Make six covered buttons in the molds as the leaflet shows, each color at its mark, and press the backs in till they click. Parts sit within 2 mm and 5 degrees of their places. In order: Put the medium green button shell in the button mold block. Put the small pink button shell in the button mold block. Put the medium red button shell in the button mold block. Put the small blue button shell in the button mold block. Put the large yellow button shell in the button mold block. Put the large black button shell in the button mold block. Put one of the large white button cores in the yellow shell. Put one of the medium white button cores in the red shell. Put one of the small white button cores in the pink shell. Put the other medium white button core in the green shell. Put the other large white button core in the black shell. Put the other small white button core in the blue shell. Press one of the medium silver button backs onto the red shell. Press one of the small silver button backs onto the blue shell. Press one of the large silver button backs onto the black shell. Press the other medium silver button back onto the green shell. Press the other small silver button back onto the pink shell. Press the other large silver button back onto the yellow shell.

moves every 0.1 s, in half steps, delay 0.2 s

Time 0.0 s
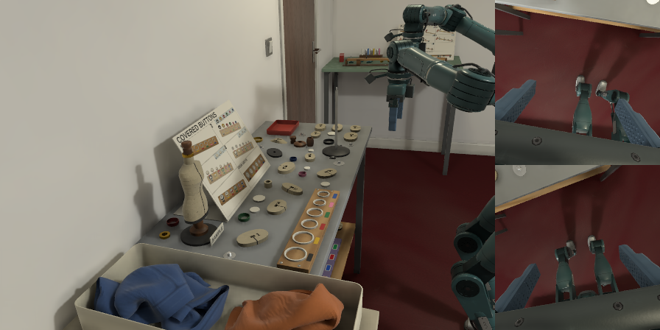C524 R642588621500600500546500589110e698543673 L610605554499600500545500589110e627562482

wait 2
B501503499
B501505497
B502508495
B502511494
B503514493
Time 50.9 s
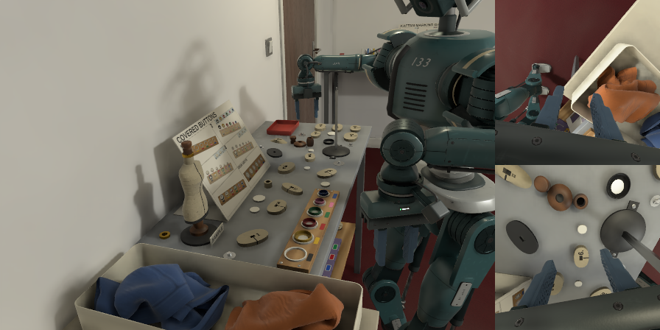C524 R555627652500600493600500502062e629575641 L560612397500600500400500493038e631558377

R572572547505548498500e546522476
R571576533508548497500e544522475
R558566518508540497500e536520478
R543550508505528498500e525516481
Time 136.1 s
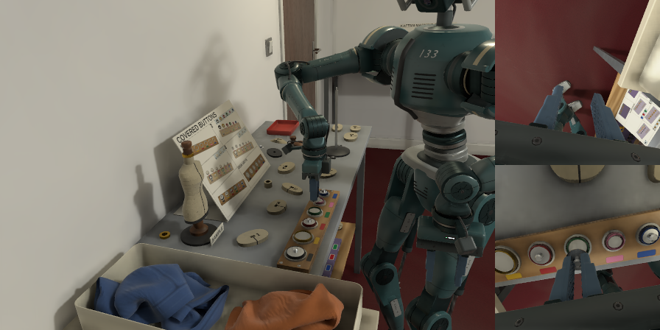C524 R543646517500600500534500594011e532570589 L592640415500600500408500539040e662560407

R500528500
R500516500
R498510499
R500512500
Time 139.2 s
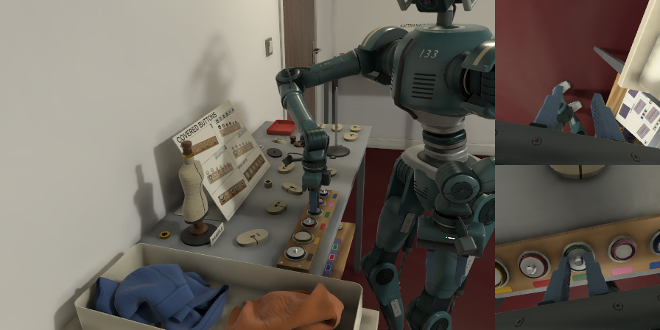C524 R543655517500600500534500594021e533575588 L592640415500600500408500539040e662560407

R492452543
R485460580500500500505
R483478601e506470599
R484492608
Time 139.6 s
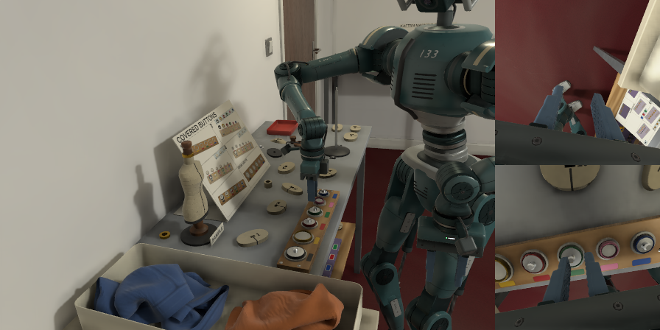C524 R541647523500600500534500594021e533570593 L592640415500600500408500539040e662560407

R488500610502500501500
R489500611
R489500611
R492500610500502500500
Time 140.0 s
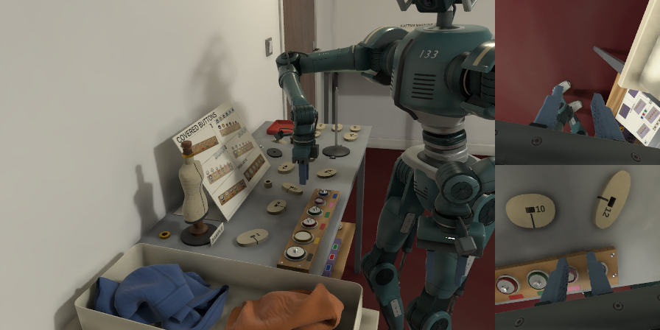C524 R538645546500600500534500594026e536566616 L592640415500600500408500539040e662561407

R492502610500514500500
R491502612503526499500e565484589
R489502611503534499500
R486500609500538500500
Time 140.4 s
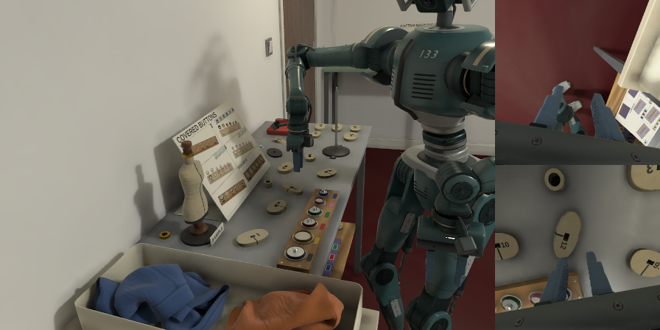C524 R536645570500600499540501592026e547564638 L592640415500600500408500539040e662561407

R485500611500538500500
R481500609500538500500
R478500607501538498500
R475500608501538498500
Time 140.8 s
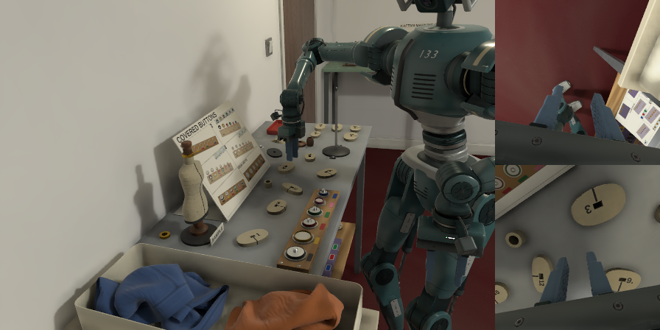C524 R533645594500600499563501578026e564561654 L592640415500600500408500539040e662561407

R473500607502538501500
R471500606502538501500
R467500606500540500500
R463500605500538500500
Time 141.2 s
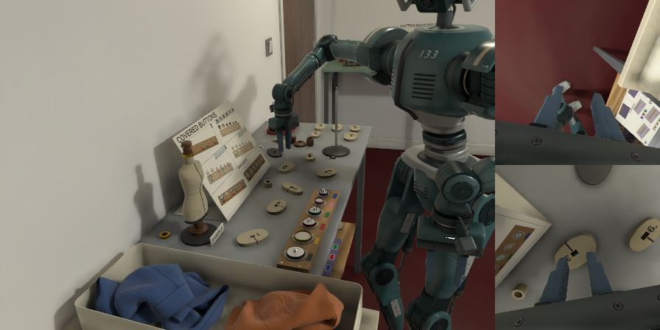C524 R528645614500600500580500560026e578561663 L592640415500600500408500539040e662561407

R463500605500532500500
R463500602500524500500
R460500603500514500500
R458502602
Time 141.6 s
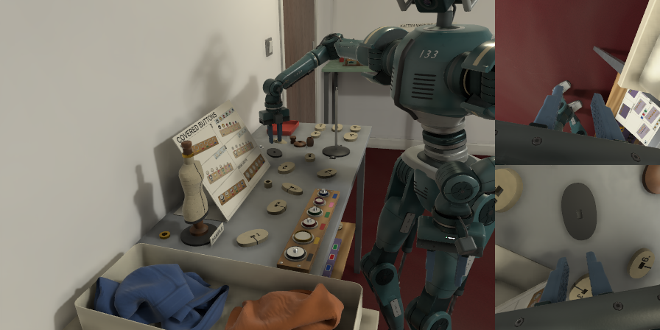C524 R520645639500600499594500534026e584560665 L592640415500600500408500539040e662561407

R457508599
R458516593
R467528571
R480538544e462504486
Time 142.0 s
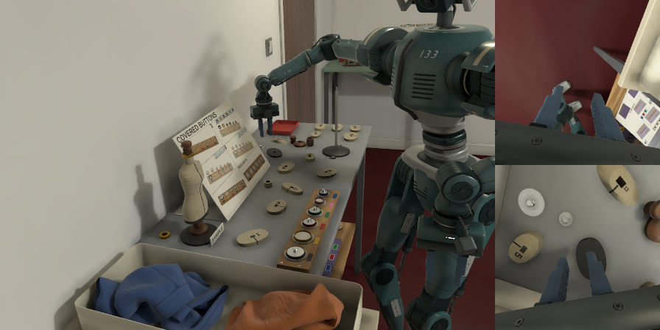C524 R511646660500600499595500530026e581560664 L592640415500600500408500539040e662561407

R490528520
hold
hold
hold
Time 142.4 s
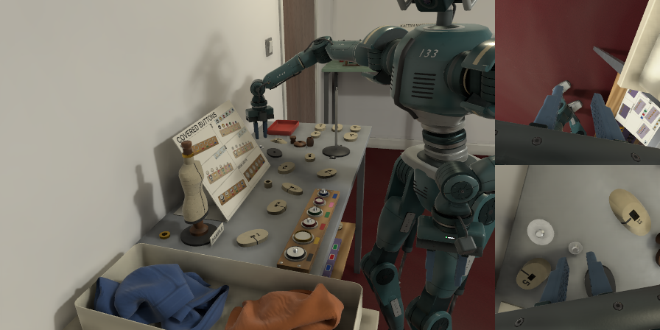C524 R507651669500600500595500530026e574561661 L591640415500600500408500539040e662560407

hold
R500500500
hold
R501502498
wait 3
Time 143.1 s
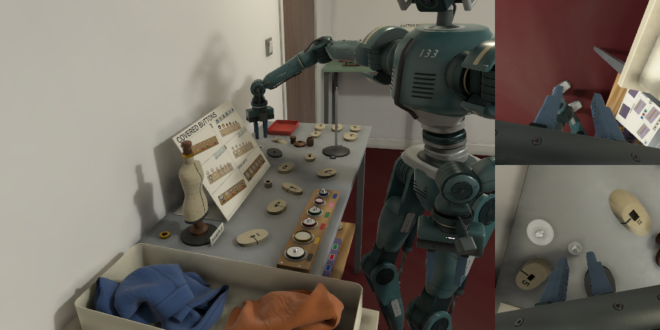C524 R507651669500600500595500530026e574561661 L592640415500600500408500539040e662560407

R495522502
R492544503
R495548502
R498536499
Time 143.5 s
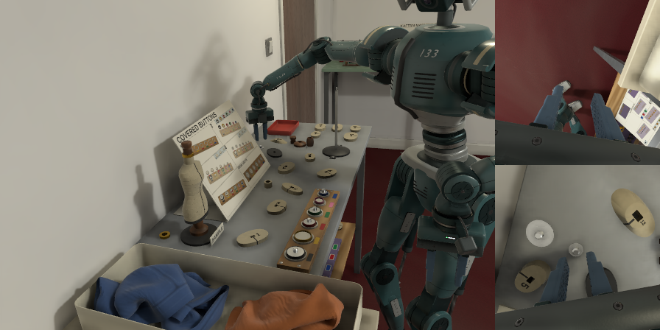C524 R506655669500600500595500530026e573562660 L592640415500600500408500539040e662560407

R500520500
R500510500500500500500
R500504500
hold
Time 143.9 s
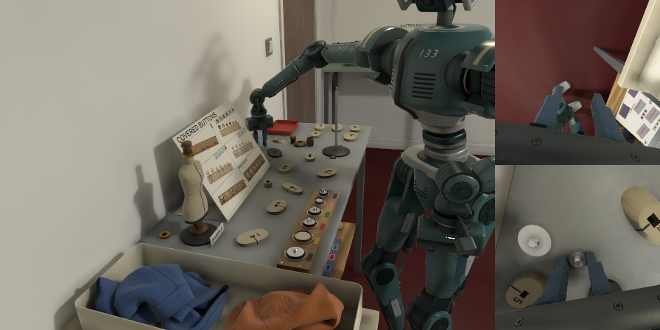C524 R506661669500600500595500530026e568565657 L592640415500600500408500539040e662560407

hold
R500500500500500500474
hold
R500500500
hold
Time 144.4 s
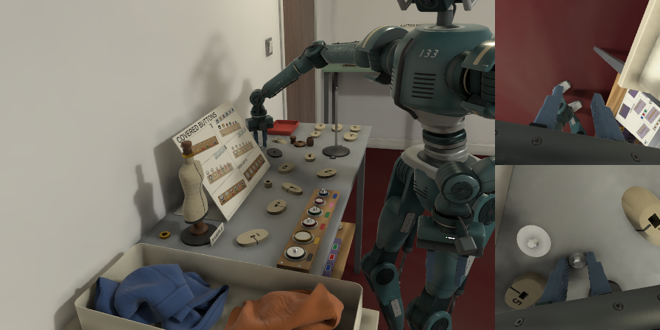C524 R506662669500600500595500530021e568565657 L592640415500600500408500539040e662560407

R500496500
R500476500500496500500
R502452496500490500500
R509432478500484500500
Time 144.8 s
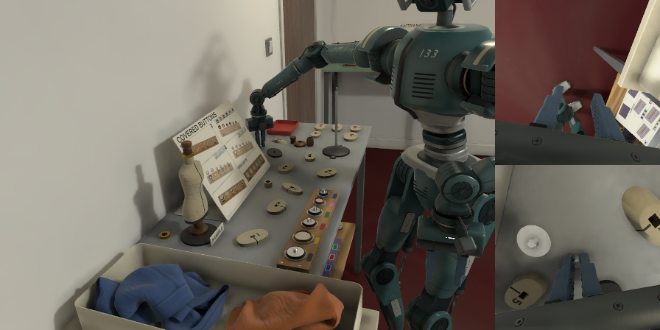C524 R506661669500600500595500530011e568565657 L592640415500600500408500539040e662560407

R515426452500480500500
R522444424500480500500
R529472405500478500500
R532492395501478498500
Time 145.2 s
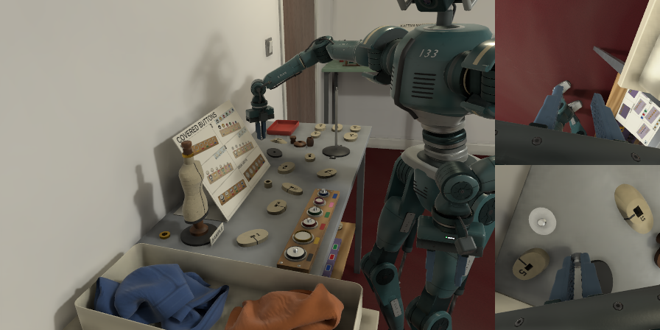C524 R507649664500600500592500540011e576561662 L592640415500600500408500539040e662560407

R533498394501478498500
R531500393498478499500
R533500394498478499500
R533500394500478500500
